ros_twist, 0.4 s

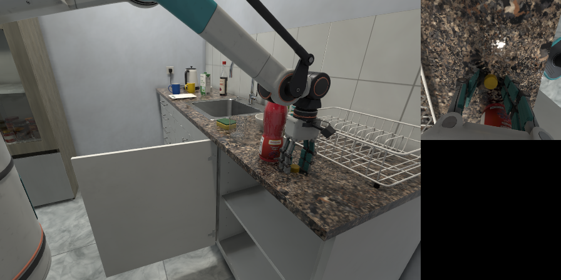R 579 -623 933, 0 0 -100, -56 83 0, 60. Camera -54 -575 1259, 86 34 -39, 37 -93 0

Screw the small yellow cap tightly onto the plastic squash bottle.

twist: {linear: {x: -0.002, y: 0.000, z: 0.002}, angular: {x: 0.00, y: 0.00, z: 0.00}}
gripper: {position: 0.000}
